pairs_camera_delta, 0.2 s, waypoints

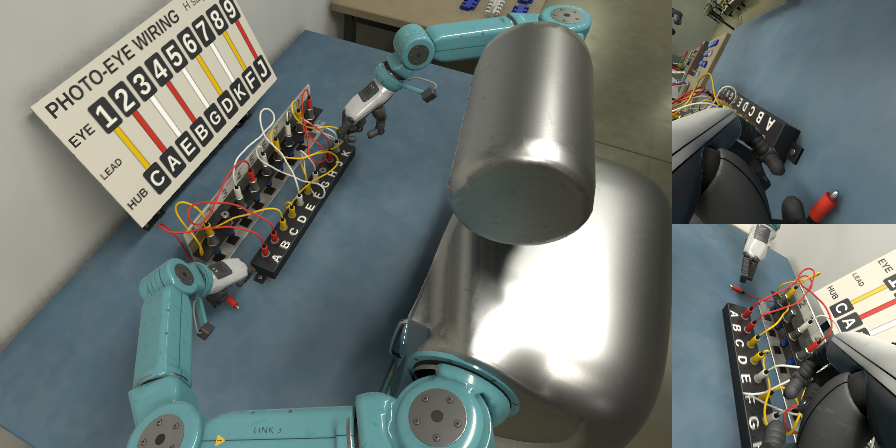R 55 -183 1029, 0 60 80, -94 27 -20, 14, tips 18 27 107, 17 67 108, 6 44 74. L -214 138 964, -15 47 87, -68 59 -43, 14, tips 17 -27 107, 18 -67 108, 6 -43 74. Base. Camera 909, 0 -60 -80

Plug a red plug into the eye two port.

R: position x=+0 y=+0 z=+0 thumb thumb_x=+0 thumb_y=+0 thumb_z=+0 index index_x=+0 index_y=-1 index_z=+0 middle middle_x=+0 middle_y=+0 middle_z=+0 | L: position x=-2 y=+3 z=+5 rotation rx=+0.0 ry=-0.1 rz=+0.0 grip=-1 thumb thumb_x=+0 thumb_y=+0 thumb_z=+0 index index_x=+0 index_y=+0 index_z=+0 middle middle_x=+0 middle_y=+0 middle_z=+0 | base forward=+0 left=+0 turn_left=+0.0
